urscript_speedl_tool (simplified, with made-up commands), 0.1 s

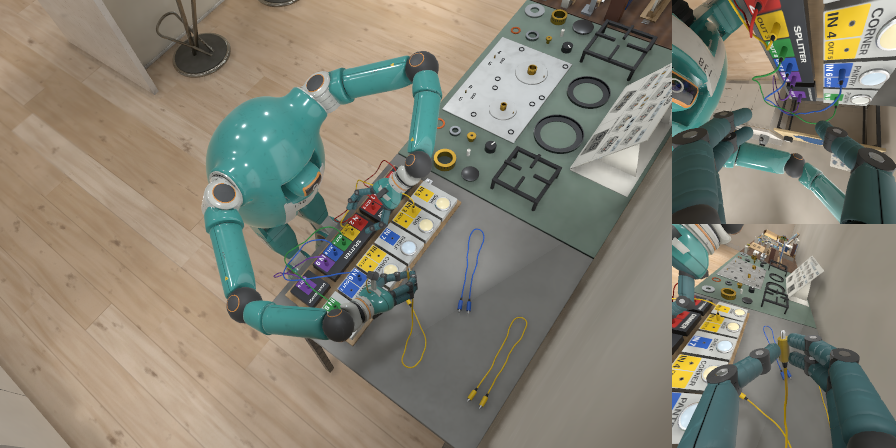R 18 1191 486, 69 38 61, 72 -40 -56, 6, tips 0 -12 145, 12 11 146, -12 12 146. L -99 1277 713, -72 64 -27, 51 20 -84, 69, tips 0 44 145, 12 -43 146, -12 -43 146. Base. Camera 1475, -12 87 48, 99 13 0

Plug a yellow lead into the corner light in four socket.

right: speedl(in_tool([0.186, 0.052, -0.045, -0.26, 0.73, 1.17]), a=5)
right: rq_move(255)
right: set_thumb([0.000, 0.000, 0.000])
right: set_index([0.000, 0.000, 0.000])
right: set_middle([0.000, 0.000, 0.000])
left: speedl(in_tool([0.000, 0.000, 0.000, 0.00, 0.00, 0.00]), a=5)
left: rq_move(113)
left: set_thumb([0.000, 0.000, 0.000])
left: set_index([0.000, 0.000, 0.000])
left: set_middle([0.000, 0.000, 0.000])
set_base([0.000, 0.000, 0.00])
